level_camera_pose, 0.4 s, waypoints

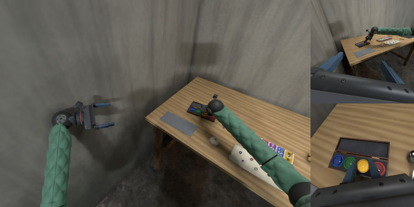R 364 715 756, 9 77 64, 99 0 -14, 34. L -236 529 538, 90 19 39, 33 29 -90, 110. Camera 765, 0 65 76, 100 0 0
R591679439509577564599500486034 L441632384590519539533529410110

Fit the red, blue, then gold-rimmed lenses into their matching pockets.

R591679439509577564599500486000
